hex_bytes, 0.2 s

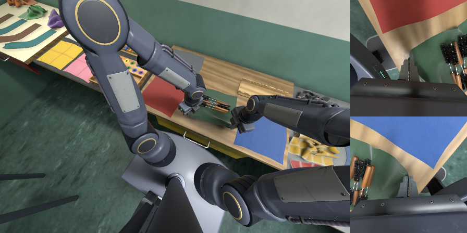R 292 578 198, 0 100 0, 19 0 -98, 2. L 72 576 276, 0 100 0, 80 0 60, 2. Base. Head 30 66. Camera 1464, 0 91 40, 100 0 0

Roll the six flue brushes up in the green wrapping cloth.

79889F8BA7FF8076F2F8B79775C8B88008048DCF91800800800800800
